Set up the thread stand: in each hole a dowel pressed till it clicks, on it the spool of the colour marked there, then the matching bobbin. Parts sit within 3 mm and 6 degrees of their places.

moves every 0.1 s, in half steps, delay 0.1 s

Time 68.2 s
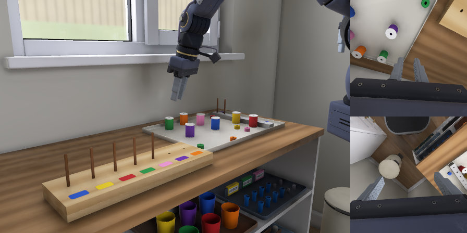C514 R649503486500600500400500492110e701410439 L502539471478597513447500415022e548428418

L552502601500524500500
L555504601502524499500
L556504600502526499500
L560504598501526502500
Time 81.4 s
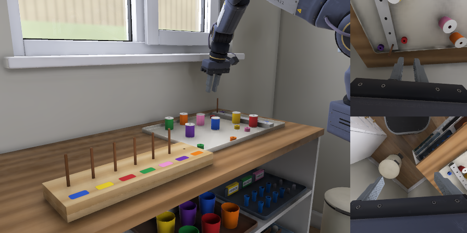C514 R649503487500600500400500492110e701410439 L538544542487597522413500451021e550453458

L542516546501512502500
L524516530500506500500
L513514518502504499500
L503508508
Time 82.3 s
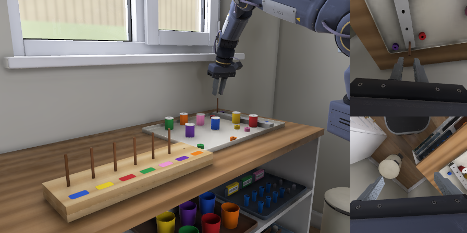C514 R649503486500600500400500492110e701410439 L544548550489597524410500457021e553459464

L500554497
L503564498
L502552499500500500478
L502532499
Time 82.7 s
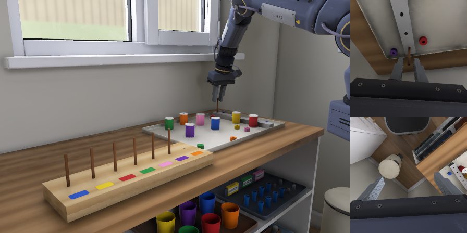C514 R649503487500600500400500492110e701410439 L544557550489597523410500457021e553464467

L500514497
hold
hold
hold
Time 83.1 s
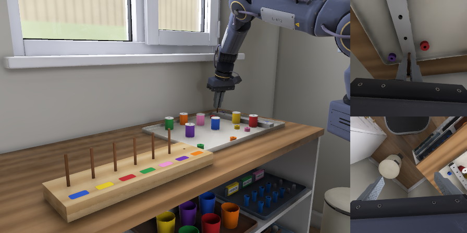C514 R649503486500600500400500492110e701410439 L544562550489597523410500457005e553467468

hold
hold
L502476499
L502450496
L498424487500498500500
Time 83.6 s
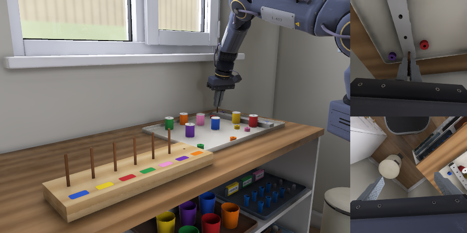C514 R649503487500600500400500492110e701410439 L544559550489597523410500457004e553466467

L492418469500494500500e490446465
L481430440500488500500e483436448
L472454412500482500500e480432438
L466476397500480500500e482436434
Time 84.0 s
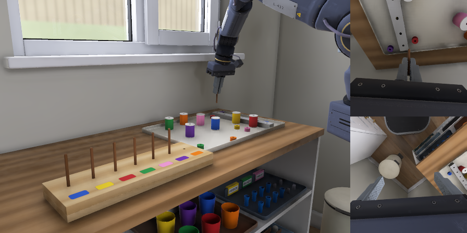C514 R649503487500600500400500492110e701410439 L541544541487597523413500451004e551454460

L466492394498478501500e485448437
L464502391498478501500e490452438
L467502391500478500500
L467502391499478498500
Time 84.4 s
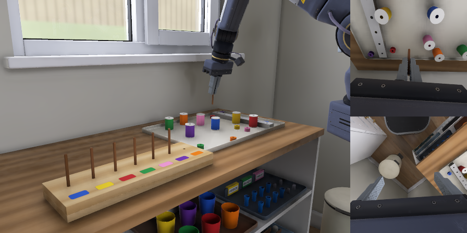C514 R649503486500600500400500492110e701410439 L533543517483596520423500437004e548439442

L465502392499478498500
L465504392500478500500
L465504392500478500500
L466502394500478500500
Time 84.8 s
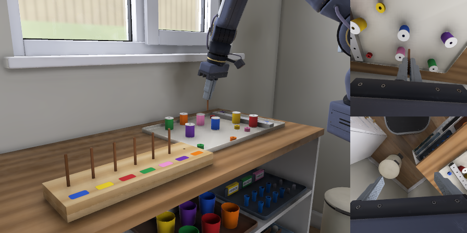C514 R649503486500600500400500492110e701410439 L526544496481596518432500426004e549432433

L466502394500478500500
L467502391498478501500e503478449
L466502394497480500500e502482452
L466502394499480498500e506484457
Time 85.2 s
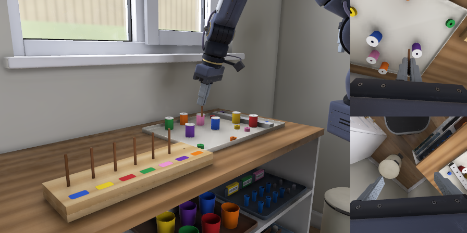C514 R649503486500600500400500492110e701410439 L519545474478597514445500416004e550427423

L466502394500478500500e507484458
L465502392500478500500
L465504392500478500500
L468504393500478500500
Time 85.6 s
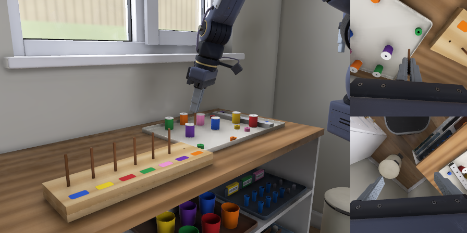C514 R649503486500600500400500492110e701410439 L511546452477597511459500409004e552423413

L474506401498480501500
L477510413498484501500
L482512430500486500500
L486516449500490500500
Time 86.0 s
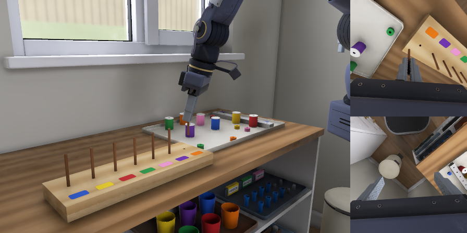C514 R649503486500600500400500492110e701410439 L506548432476597507471500404004e552423407

L489514471501494502500
L494510485
L497506495500498500500
hold
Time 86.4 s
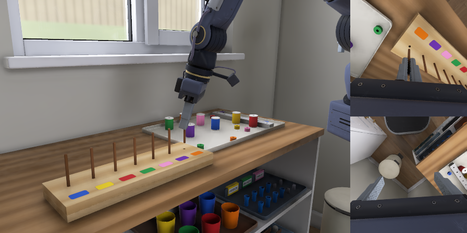C514 R649503486500600500400500492110e701410439 L504551427475597507475500403004e550424405

L502500499
hold
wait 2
L502508499
L503516498
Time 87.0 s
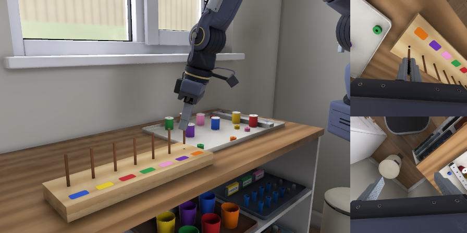C514 R649503486500600500400500492110e701410439 L503551427475597506476500403004e549425405

L503518498
L503516498
L502514499
L502512499
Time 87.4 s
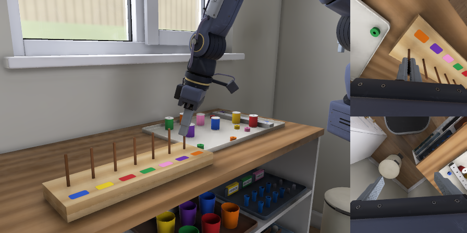C514 R649503486500600500400500492110e701410439 L504555427475597506475500403005e547427407

L502508499
hold
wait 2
L502508499
L502516499
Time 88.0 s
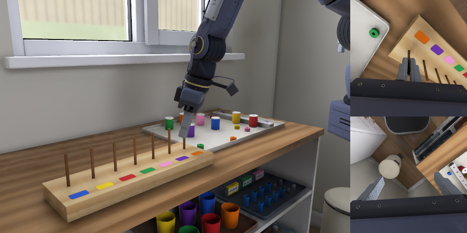C514 R649503486500600500400500492110e701410439 L503557427475597506475500403004e546428408

L502526499
L502534499
L502532499
L502524499
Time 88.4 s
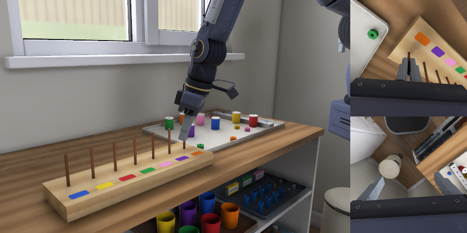C514 R650503486500600500400500492110e701410439 L503559427474596507475500403005e544430410

L500512497
L502498499
L503496498
L503494498
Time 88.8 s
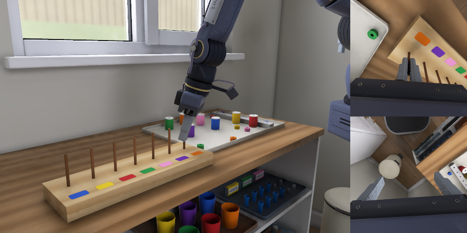C514 R649504486500600500400500492110e701410439 L503559427475597506476500403004e544429409

hold
hold
L502494499500500500517
hold
hold
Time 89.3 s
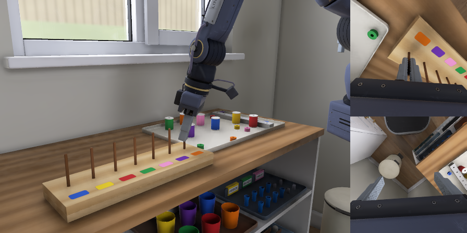C514 R649503486500600500400500492110e701410439 L503559427475597506475500403004e544429409

hold
hold
hold
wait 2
L502476499
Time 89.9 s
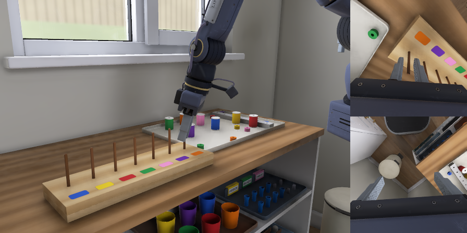C514 R649503486500600500400500492110e701410439 L503558427475597506475500403021e545429409

L503450500
L506424505500502500500
L513414518500506500500
L523430550500514500500
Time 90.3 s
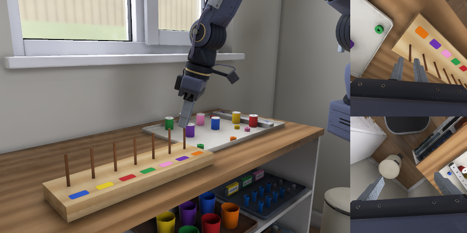C514 R649503486500600500400500492110e701410439 L504547428475597507474500403021e551424405

L538462581500520500522e523486505
L545490601500524500500
L548508601500524500500
L550520604500526500500
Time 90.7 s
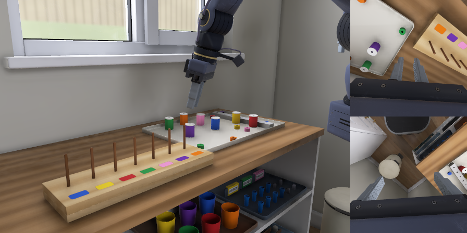C514 R649503486500600500400500492110e701410439 L511540445476597510461500408021e557419405

L548522601501526502500
L549524603503526500500
L549522600502526499500
L548522598500526500500e476534556
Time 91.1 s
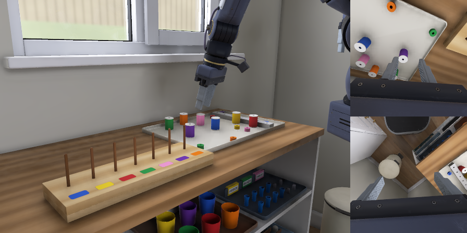C514 R649503487500600500400500492110e701410439 L521545467479597514444500417043e552424415

L549522600500524500500e479536559
L548524591500522500500e484536560
L544524582503522500500e489536557
L536526565503518500500
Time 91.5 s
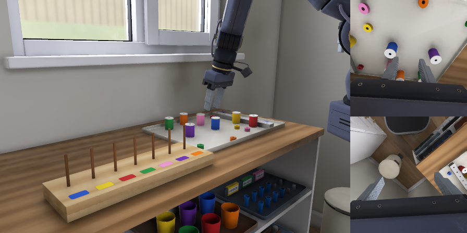C514 R649503487500600500400500492110e701410439 L532551490482597518429500430043e547433431

L528524549500514500500
L515520531500508500500
L506516518
L500510507
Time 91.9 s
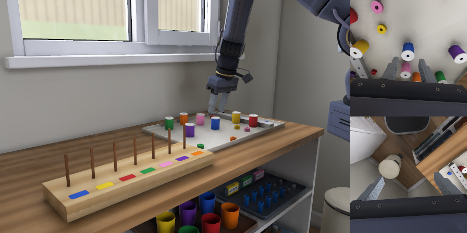C514 R649503486500600500400500492110e701410439 L535556497483597519424500434043e546437437

L501504504
hold
L502498499
hold
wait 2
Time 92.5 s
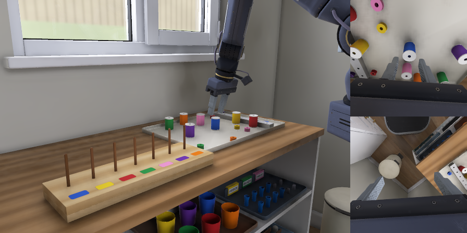C514 R649503486500600500400500492110e701410439 L535557498483597519425500434043e546439439

L500514497
L500532497500502500500
L502536499
L502530499501500502484
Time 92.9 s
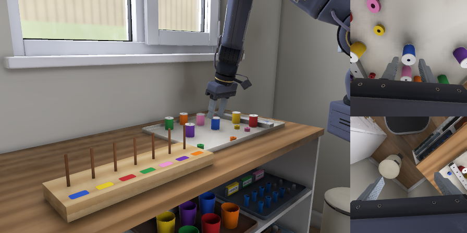C514 R649503486500600500400500492110e701410439 L535562498484597519424500435043e545441440

L502520499
L503512498500500500500
hold
hold
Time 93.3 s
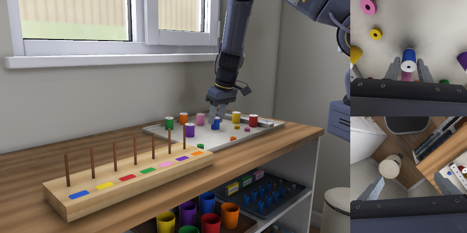C514 R649503486500600500400500492110e701410439 L535566498483597520424500435031e545443444

hold
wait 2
L501476494500498500496
L498452487
L488436467500492500500
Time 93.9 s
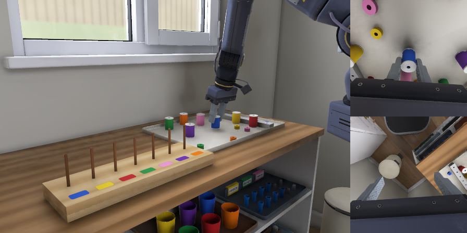C514 R649503487500600500400500492110e701410439 L535563498483597519425500434030e545443443

L481434442500484500500e508450435
L473442421500478500500e511448429
L465456407500476500500e515454431
L460468399500474500500e516460437
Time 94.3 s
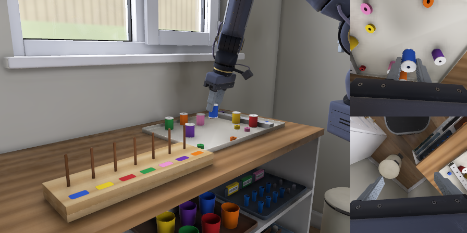C514 R649503486500600500400500492110e701410439 L530551485481597518433500426030e547432430

L458476400500472500500e517468441
L455478399500472500500
L452478399500474500500
L451478400498476501500
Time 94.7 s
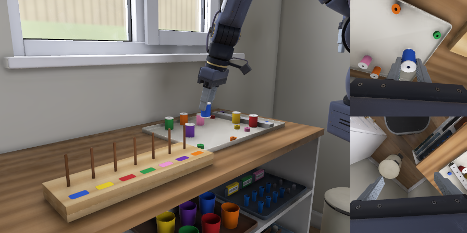C514 R649503486500600500400500492110e701410439 L519545461478597513451501413030e552423414

L450478403498476501500
L446478403500476500500
L444478405500476500500
L443478406500476500500
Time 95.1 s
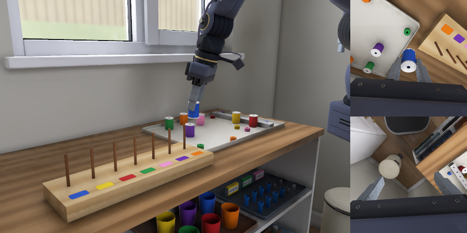C514 R649503486500600500400500492110e701410439 L508541441476597509467500406030e556420406

L441478410500478500500
L437478408500478500500
L435478409498478501500
L435478412498480501500
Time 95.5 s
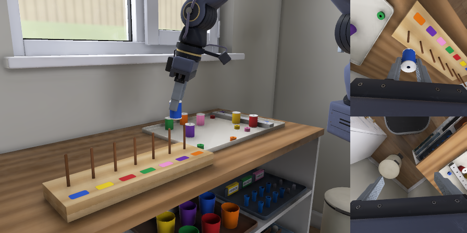C514 R649503486500600500400500492110e701410439 L497537424475597505481501402030e556420401

L433478413500480500500e485512472
L431478417500480500500e479516471
L427476415498480501500
L428478419498482501500
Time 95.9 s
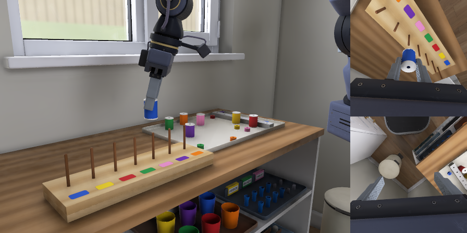C514 R649503486500600500400500492110e701410439 L482533406475597501495500400030e554422396

L426478420501484502500
L424478424501484502500
L422480425500484500500
L423484430498486501500
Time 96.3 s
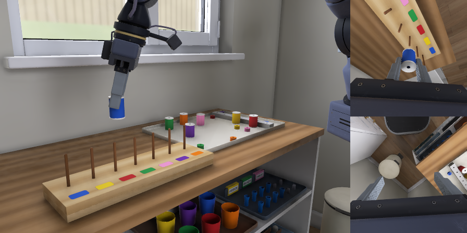C514 R649503486500600500400500492110e701410439 L466529390475597499507500400030e547428391

L424490431498486501500
L434500442500488503500
L448510454501490502500
L466518470
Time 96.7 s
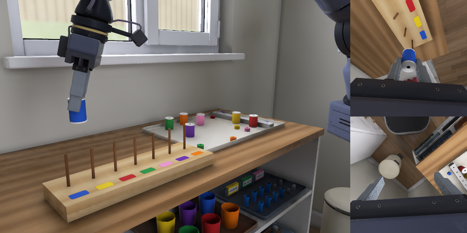C514 R649503486500600500400500492110e701410439 L451528377475597496517500401030e538438386

L478520483498498501500
L488514494
L496508498
hold
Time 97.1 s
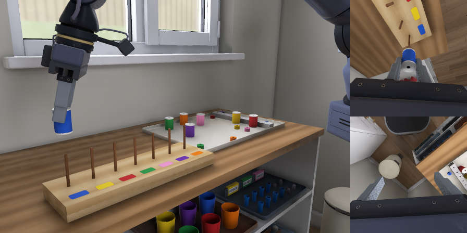C514 R649503486500600500400500492110e701410439 L446532374475597495518500402030e534445385

hold
hold
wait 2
L502522499
L503546500e487524489
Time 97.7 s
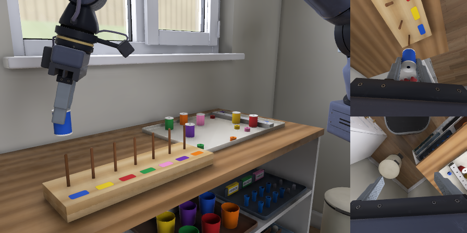C514 R649503486500600500400500492110e701410439 L446532373474597495518500402030e533446385

L503548500
L502530499
L502522499
L502518499
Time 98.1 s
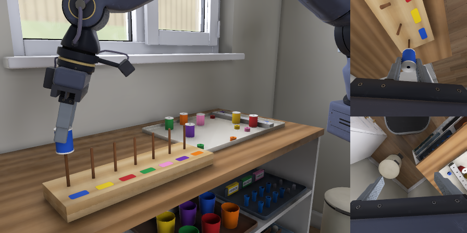C514 R649503486500600500400500492110e701410439 L446542374475597495518500402030e531450383

L502510499
L503502500
hold
hold
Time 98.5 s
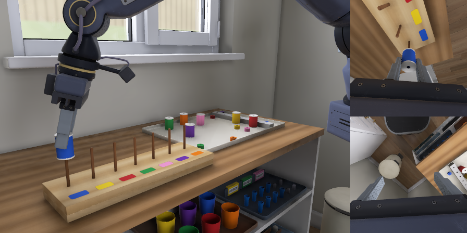C514 R649503486500600500400500492110e701410439 L446544374474597495518500402030e531451383

hold
hold
L502516499
L502534499
L502550499
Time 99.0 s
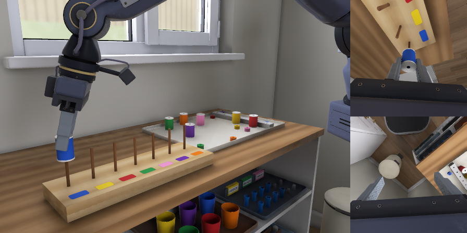C514 R649503486500600500400500492110e701410439 L446546374475597495518500402030e530451383

L502552499
L502546499
L502536499
L502522499
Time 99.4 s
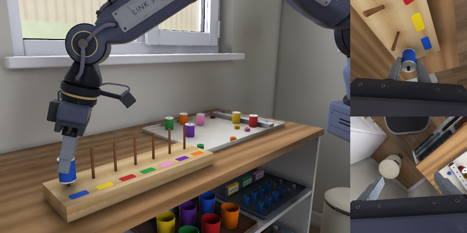C514 R649503486500600500400500492110e701410439 L446556374475597495518500402030e528457383

L503512500
hold
hold
L502500499502500499514
hold
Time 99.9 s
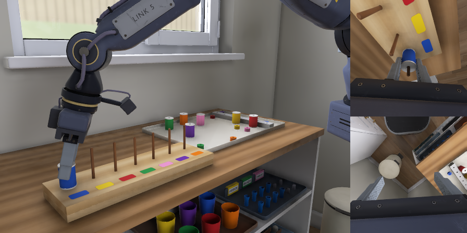C514 R649503486500600500400500492110e701410439 L446559374474596495518500402030e527459383

hold
hold
L503498500
hold
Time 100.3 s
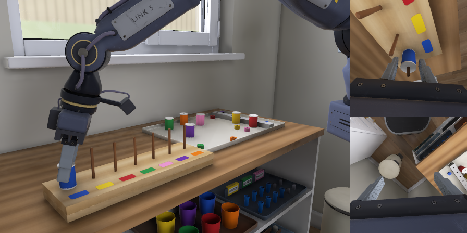C514 R649503486500600500400500492110e701410439 L446559374475597496518500402044e527460383

hold
hold
L502474499
L504448499
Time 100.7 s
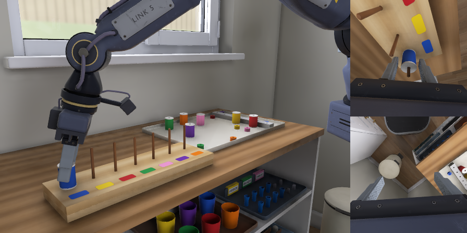C514 R649503486500600500400500492110e701410439 L446559374475597496518500402044e527460383

L516424508500506500500
L531418520500514500500
L551434537500526500500
L569460549500534500500
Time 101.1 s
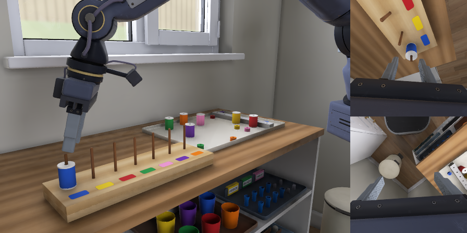C514 R649503486500600500400500492110e701410439 L450544377474597497512500401044e532449384

L579484559500540500500
L577496560500540500500
L578502562500540500500e535462497
L579504566502540499500
